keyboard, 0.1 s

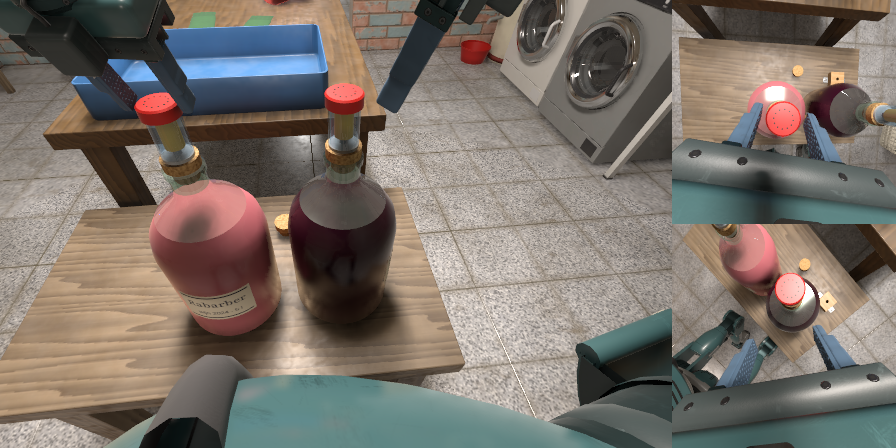R 64 132 304, -32 94 13, 40 1 92, 72. L -188 164 328, 4 91 41, 100 -1 -9, 54. Base. Camera 1166, 0 74 67, 100 0 0

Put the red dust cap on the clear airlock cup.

L> z3
